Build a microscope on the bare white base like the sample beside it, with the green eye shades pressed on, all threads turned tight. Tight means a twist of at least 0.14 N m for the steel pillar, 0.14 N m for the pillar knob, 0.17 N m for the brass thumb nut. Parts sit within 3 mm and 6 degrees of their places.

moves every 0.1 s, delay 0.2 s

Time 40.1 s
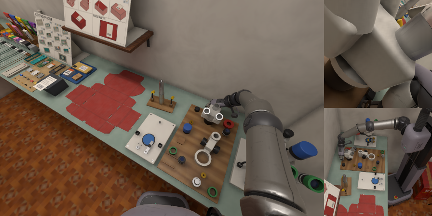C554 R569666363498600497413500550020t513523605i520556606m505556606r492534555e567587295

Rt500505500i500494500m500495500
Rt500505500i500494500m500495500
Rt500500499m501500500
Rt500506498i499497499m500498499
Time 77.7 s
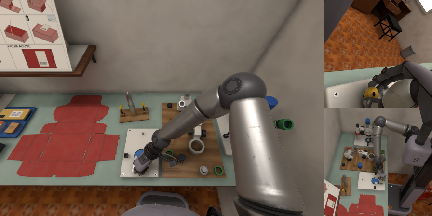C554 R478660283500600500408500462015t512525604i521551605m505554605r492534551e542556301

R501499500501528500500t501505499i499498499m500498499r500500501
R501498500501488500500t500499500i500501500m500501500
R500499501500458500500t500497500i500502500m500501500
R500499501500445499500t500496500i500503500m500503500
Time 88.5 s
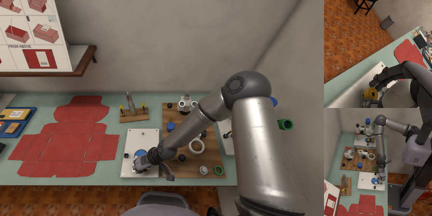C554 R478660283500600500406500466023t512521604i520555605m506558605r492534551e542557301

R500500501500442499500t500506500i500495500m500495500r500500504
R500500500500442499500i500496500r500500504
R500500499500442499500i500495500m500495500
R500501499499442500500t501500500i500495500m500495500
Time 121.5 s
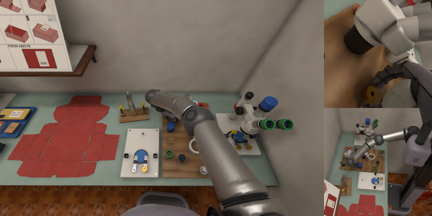C554 R509666350500600500596500474037t513515604i520564605m505564605r491534555e523588300

Rt500505500i500495500m500496500
R500499499i500495500m500496500
Rt500504500i500495500m500496500
Rt500504500i500495500m500496500
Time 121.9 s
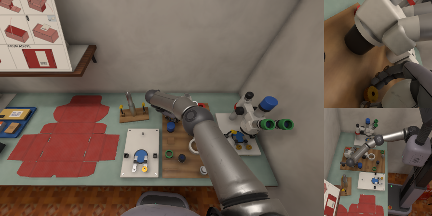C554 R509666350500600500596500474029t513519604i520560605m505561605r491534555e523588300

Ri500495500m500496500
Rt500504500i500495500m500496500
Rt500504500i500495500m500496500
Rt500499500m500496500
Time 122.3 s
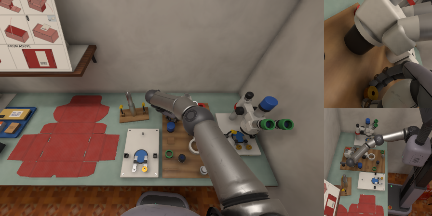C554 R509666350500600500596500474020t513522604i520554606m505556605r491534555e523588300

Ri500500499m500496501
Rm500496500
Ri500501500m500495500
Rt500508499i500496500m500498499
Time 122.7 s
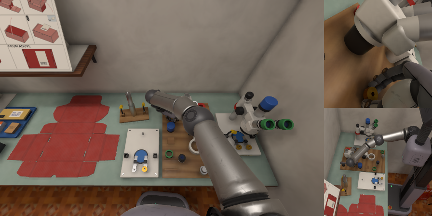C554 R509666350500600500596500474019t513520605i520553605m505552606r491534555e523588300

Rt501514497i499493499m500497498r500500497
Rt500513497
hold
Rt501512497i499494498m499494498r500500498
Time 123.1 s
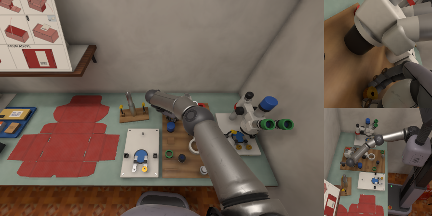C554 R509666350500600500596500474016t513523604i520552606m506552605r491534553e523588300

Rt501511497m499494497r500500498
Rr500500498
Rr500500498
hold
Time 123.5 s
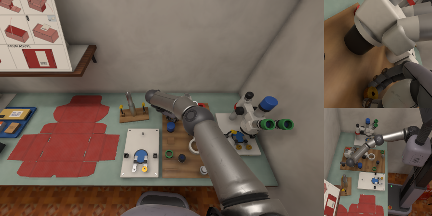C554 R509666350500600500596500474016t512523604i520551605m505551605r491534551e523588300

R499494499m500495498r500501498
R498485500
R495477501
R490474502r500501498
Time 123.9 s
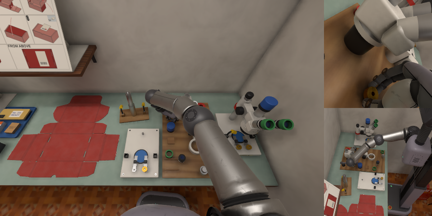C554 R509664350500600500596500474016t512523604i520551605m505551605r491535549e524586301

R486473503500497500500
R482474503500490500500
R481475503500484500500
R481477503500479500500
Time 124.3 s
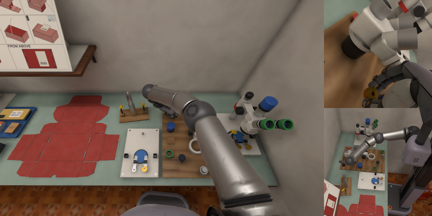C554 R505656351500600500597500477016t512523604i520551605m505551605r491536547e523581301

R481478502500477500500e501478501
R481478501500476500500e504480501
R481478500500476500500e504478500
R481478499501476500500e503477500
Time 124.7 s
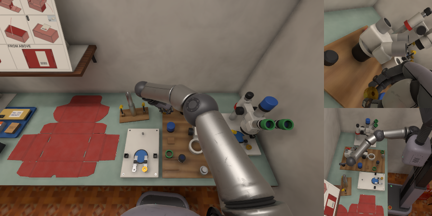C554 R499648352500600499600500503016t512523604i520551605m505551605r491536547e522574302

R481479497501476500500
R481479495500476500500
R481479493500476500500
R481480492500476500500
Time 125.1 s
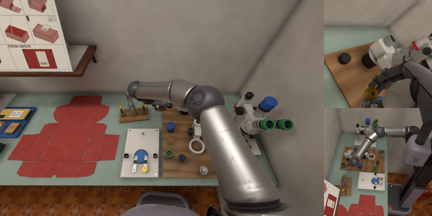C554 R492641351500600500595500531016t512523604i520551605m505551605r491536547e524566301

R481481489500476500500
R482482487500475500500e508479497
R483483485500475500500e510481497
R483484484500476500500
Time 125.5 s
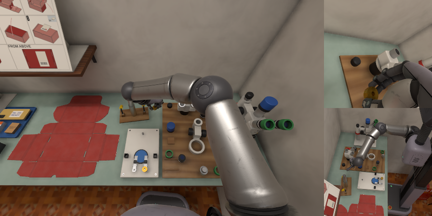C554 R486635348500600500582500557016t512523604i520551605m505551605r491536547e525558300

R484486482500476500500
R484487480500476500500
R485489477500476500500
R486491476500476500500i499494498m500496499
